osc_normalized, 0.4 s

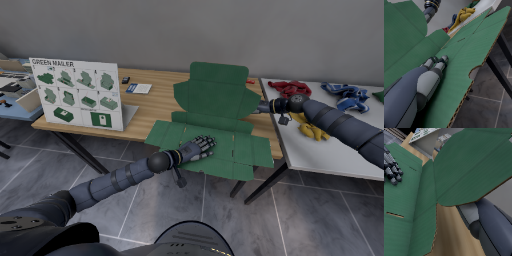R 633 -161 830, 14 32 -94, 37 86 34, 29, tips 54 104 75, 26 144 97, 5 153 102, -18 145 97, -40 121 87. L 448 23 726, 30 -29 -91, -64 64 -41, 31, tips 55 -104 74, 28 -144 95, 5 -155 100, -17 -146 96, -40 -124 85. Base. Head 8 49. Camera 126 11 1300, 65 9 -75, 14 -99 0

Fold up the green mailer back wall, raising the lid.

[-0.402, 0.023, -0.010, 0.038, 0.113, 0.086, 0.38, 0.014, -0.001, -0.005, 0.000, 0.000, 0.000, 0.000, 0.000, 0.000, 0.000, 0.000, 0.000, 0.000, 0.000, 0.000, 0.000, 0.000, 0.000, 0.000, 0.000, 0.000, 0.69, 0.005, -0.004, -0.003, -0.004, 0.010, 0.015, 0.001, 0.005, 0.006, 0.001, 0.011, 0.008, 0.004, 0.000, 0.019, 0.000, 0.000, 0.000, 0.000, 0.000]
